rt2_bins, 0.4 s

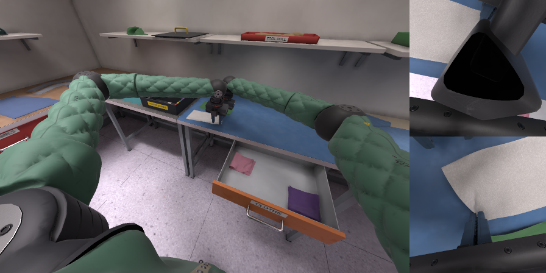R 882 247 774, -4 11 -99, 2 99 11, 3. L 765 242 807, 19 1 -98, -2 -100 -1, 30. Base. Camera 141 40 1260, 69 31 -66, 41 -91 0

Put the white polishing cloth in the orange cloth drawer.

0 129 126 132 156 141 132 246 139 126 123 131 147 128 185 128 128 128
